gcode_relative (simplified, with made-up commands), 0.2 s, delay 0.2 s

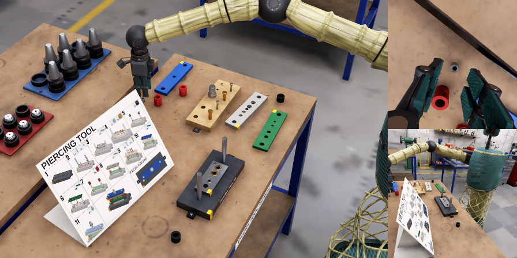R 1015 -326 68, -1 0 -100, -4 -100 0, 39. Base. Camera 651 1275 1387, 8 -73 -68, -99 -10 0

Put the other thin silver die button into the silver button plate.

G91 G1 X-0.1 Y0.3 Z-11.5
